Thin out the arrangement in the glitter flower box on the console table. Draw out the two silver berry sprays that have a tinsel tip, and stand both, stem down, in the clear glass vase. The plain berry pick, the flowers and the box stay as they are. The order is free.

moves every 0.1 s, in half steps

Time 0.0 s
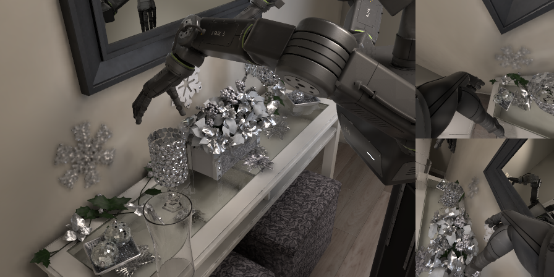C531 R525588536500600500401500488081t513490603i518589604m503590605r489590602l476588586e621557549 L469597444500600500599500512081t513510603i518411604m503410605r489410602l476412586e538547385

R504498497 L504498497
hold
Ri501500500r500491501l500498501
Rm501500500r500464495l502480506
Ri502500500m502500500r502446473l505455497
Rr502456456l506448473
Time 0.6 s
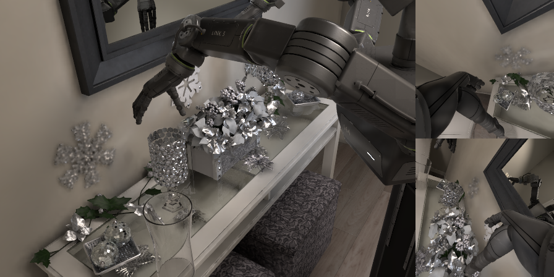C531 R525588536500600500401500488081t513490603i519589604m504590605r489554597l478566591e621557549 L469597444500600500599500512081t513510603i518411604m503410605r489410602l476412586e538547385

Rl504466460
hold
Rl500500488
Rr500500498l501500497
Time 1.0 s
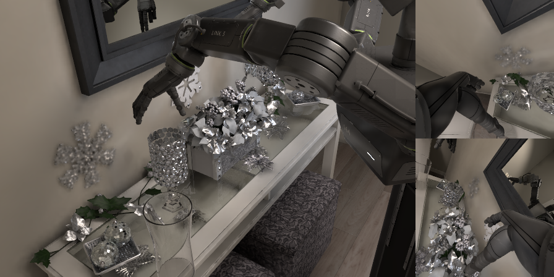C531 R525588536500600500401500488081t513489603i520589604m505590605r491533559l482532552e621557549 L469597443500600500599500512081t513510603i518411604m503410605r489410602l476412586e538547385

Rr500500498l501500498 L502500498
R502500498
Rr500500498e500494502 Le496496503
Re500488502 Le496490501
Rl500501499e502482502 Le496486501
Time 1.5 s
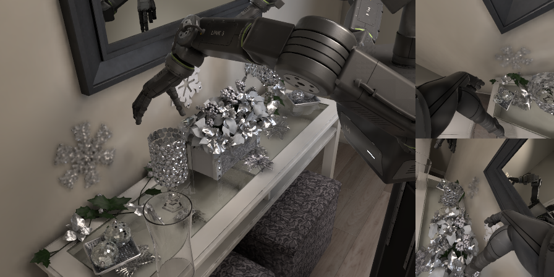C531 R525588536500600500401500488081t513489603i520589604m505590605r491533557l483532551e621556549 L468597444500600500599500512081t513510603i518411604m503410605r489410602l476412586e538546385

Re502480502 Le494484501
Rr500501499e502476502 Le494482501
Re502472502 Le492478501
Re502466502 L504500499e492474501
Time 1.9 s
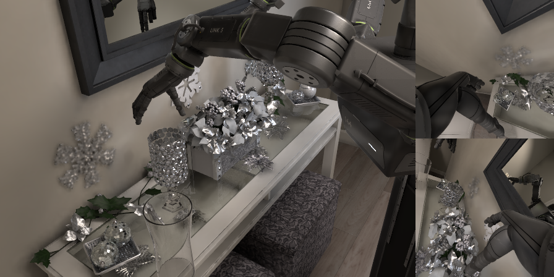C531 R525588536500600500401500488081t513489603i520589604m505590605r492534556l482533550e621552549 L468597443500600500599500512081t513510603i518411604m503410605r489410602l476412586e537543385

Re502462502 Le490472502
Re502458502 Le490470504
Re500456502 Le490470504
R504500497e498454502 Le490468504
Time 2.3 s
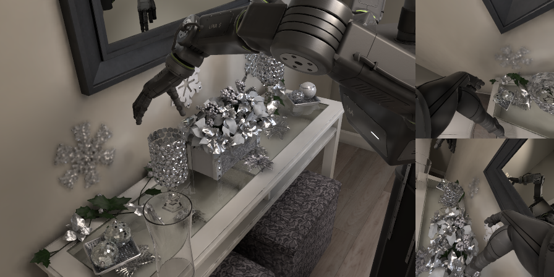C531 R525588536500600500401500488081t513489603i520589604m505590605r492534556l482533550e622546549 L469597444500600500599500512081t513510603i518411604m503410605r489410602l476412586e535538385

Re496452503 L502500498e488468504
Re496448503 Le488468504
Re494448503 Le489468506
Re492448503 Le489470506
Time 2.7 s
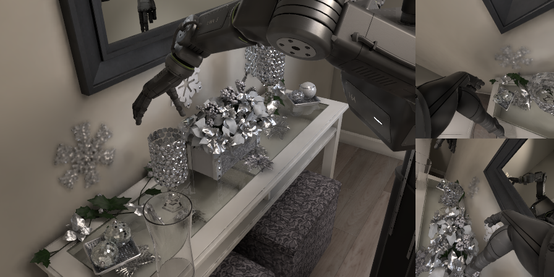C531 R525588536500600500401500488081t513489603i520589604m505590605r492534556l482533550e622537550 L468597444500600500599500512081t513510603i518411604m503410605r489410602l476412586e534532385

Re491448506 Le489470506
Re489446506 Le489470506
Re487444506 Le489470508
Re485446507 L504498497e489472508
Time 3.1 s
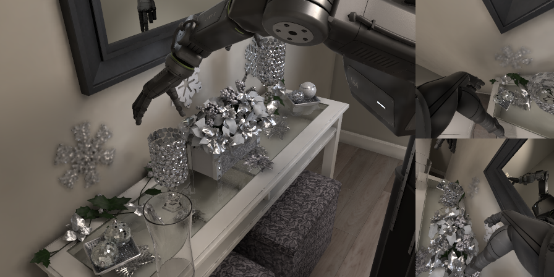C531 R525588536500600500401500488081t513489603i520589604m505590605r492534556l482533550e620528551 L468597444500600500599500512081t513510603i518411604m503410605r489410602l476412586e532527386

Re483448507 Le489472508
Re481448509 Le489474508
Re479448510 Le489474510
Re478450512 Le489474510
